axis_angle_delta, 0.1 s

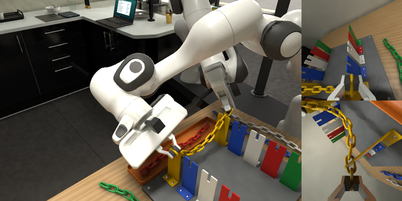R 442 309 139, 36 84 -40, -60 -12 -79, 6. L 700 379 145, -38 80 -47, 89 18 -42, 6. Camera 947 726 570, -40 -74 -54, -88 48 -2

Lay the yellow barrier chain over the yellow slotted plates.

right position: 0.0 0.0 0.0; gripper: 4.0
left position: 0.0 0.0 0.0; gripper: 4.0
